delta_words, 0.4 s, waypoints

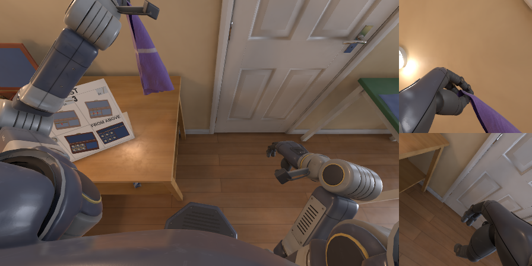R 258 508 189, 0 100 0, -10 0 99, 46, tips 14 16 124, 24 77 125, 7 77 125, -10 40 66, -21 39 60. L -215 190 542, -13 67 73, 12 75 -66, 0, tips 16 -52 120, 26 -57 126, 4 -46 121, -10 -43 56, -22 -41 51. Base. Head 9 59. Camera 1476, 0 86 52, 100 0 0

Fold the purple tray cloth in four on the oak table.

R right 0 open 1t500501500i500499500m500500500r500500500l500500500 L right 0t502483491i495517493m501505497r499500500l500500500 B500500500
